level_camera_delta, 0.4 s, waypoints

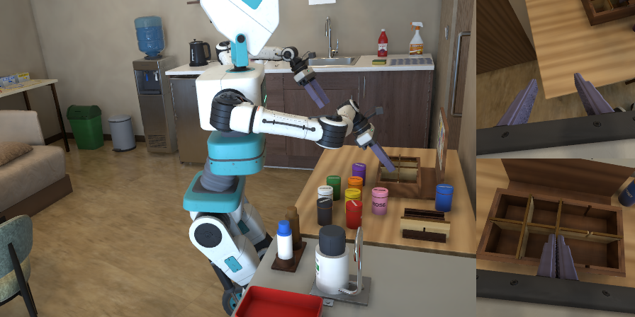R 499 603 1409, 55 81 -21, -36 0 -93, 3. L 338 449 1817, 51 82 -26, -46 0 -89, 70. Base. Camera 1459, -3 35 94, 100 8 0

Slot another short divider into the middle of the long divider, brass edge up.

R500501500500500500520 L500500500 B500500500
